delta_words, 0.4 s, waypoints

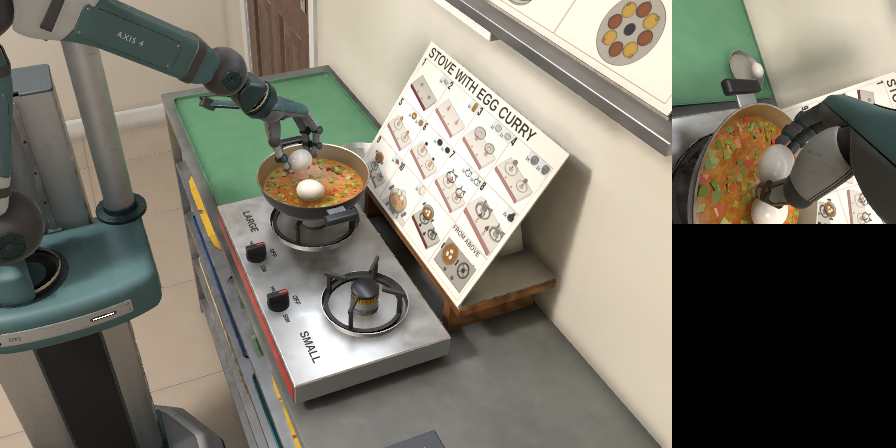R -67 681 1031, 23 96 -17, 64 -2 76, 44, tips 15 16 124, 21 75 125, 4 75 126. Base. Camera 887, 0 63 77, 100 0 0

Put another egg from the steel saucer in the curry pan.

R down 28 close 15t501510498i499493499m500496499 B500500500
